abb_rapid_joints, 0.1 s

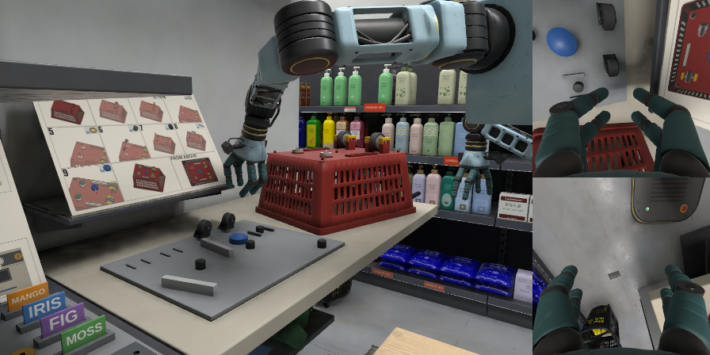R joints -12 14 7 126 17 -115 -87, 334 -301 47, 0 0 -100, 0 100 0, 112, tips 19 -66 131, 19 66 131, -19 66 131, -19 -66 131. L joints 80 79 -98 101 -109 59 44, 497 434 116, 31 9 -95, 91 27 32, 31, tips 19 23 130, 19 -24 130, -19 -23 130, -19 23 130. Torso joints 742. Base. Camera -363 887 303, 84 -51 -17, -52 -85 0
T_ROB_R: MoveAbsJ [-11.5,14.3,7.4,125.7,17.1,-114.7,-87.2], vmax, fine, tool0;
T_ROB_R: g_MoveTo 111.7;
T_ROB_R: Set_thumb [18.6,-65.8,131.2];
T_ROB_R: Set_index [18.6,65.7,131.2];
T_ROB_R: Set_middle [-18.6,65.7,131.2];
T_ROB_R: Set_ring [-18.6,-65.7,131.2];
T_ROB_L: MoveAbsJ [80.4,79.2,-97.5,101.0,-108.6,59.3,44.3], vmax, fine, tool0;
T_ROB_L: g_MoveTo 31.3;
T_ROB_L: Set_thumb [18.5,23.1,130.2];
T_ROB_L: Set_index [18.6,-24.4,130.5];
T_ROB_L: Set_middle [-18.6,-23.3,130.2];
T_ROB_L: Set_ring [-18.6,22.5,130.0];
Set_torso [741.8];
Set_base [0.0,0.0,0.0];

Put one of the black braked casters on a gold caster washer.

T_ROB_L: MoveAbsJ [76.9,80.0,-99.1,98.3,-112.0,53.3,47.4], vmax, fine, tool0;
T_ROB_L: g_MoveTo 36.9;
T_ROB_L: Set_thumb [18.5,26.7,130.4];
T_ROB_L: Set_index [18.6,-26.5,131.7];
T_ROB_L: Set_middle [-18.6,-26.5,131.4];
T_ROB_L: Set_ring [-18.6,26.2,131.2];
Set_base [0.1,0.1,0.0];
